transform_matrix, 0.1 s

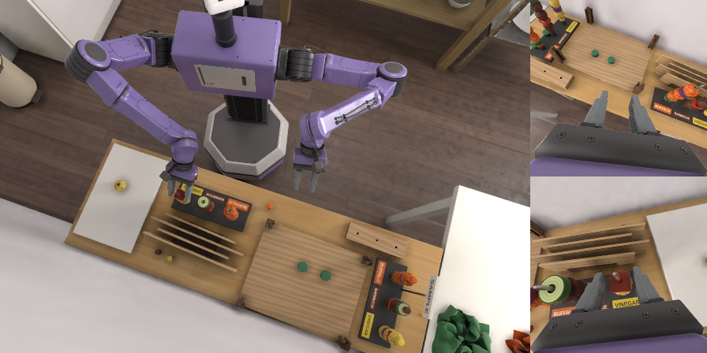R 532 -115 144, 66 -14 -74, -21 -98 0, 50. L 473 301 249, 67 0 -74, 0 -100 0, 39. Base. Camera 701 207 1303, -23 -3 -97, -12 99 0
right matrix: 0.725 -0.210 0.656 0.532 -0.155 -0.978 -0.142 -0.115 0.671 0.001 -0.741 0.144; gripper: 0.050
left matrix: 0.741 0.000 0.672 0.473 0.001 -1.000 0.000 0.301 0.672 0.001 -0.741 0.249; gripper: 0.039
base: 0.000 0.000 0.000

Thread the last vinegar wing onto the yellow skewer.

right matrix: 0.725 -0.210 0.656 0.525 -0.156 -0.978 -0.141 -0.114 0.671 0.000 -0.742 0.158
